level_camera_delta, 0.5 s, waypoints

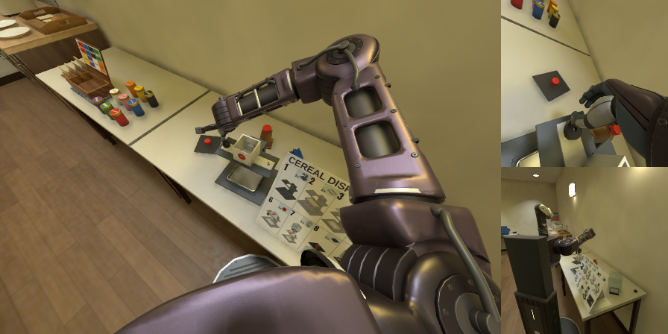R -93 450 438, -1 100 1, -21 -1 98, 22, tips 21 30 102, 20 64 105, 5 65 105, -8 33 55, -18 33 50. Base. Camera 636, 0 83 56, 100 0 0

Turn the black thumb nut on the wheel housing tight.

R508507491498490498534t471467497i500500500m500500499r500500500l500501500 B500500500
